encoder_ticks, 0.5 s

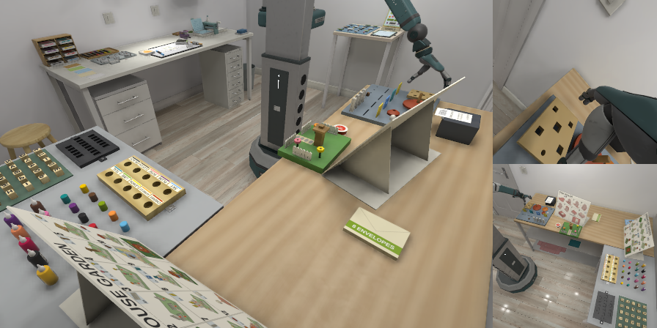R joints 98 72 61 10 -10, -29 -727 881, -11 0 -99, 1 -100 -1, 96, tips 15 -27 115, 21 120 115, 4 121 116. Torso joints 749. Base. Camera -1450 -849 1357, 59 52 -62, 64 -77 -2
3159,2864,2742,2163,1932,96,15,-27,115,21,120,115,4,121,116,749,0,0,2048

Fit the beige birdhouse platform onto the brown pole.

3157,2919,2701,2148,1933,96,15,-27,115,21,120,115,4,120,117,749,0,0,2048
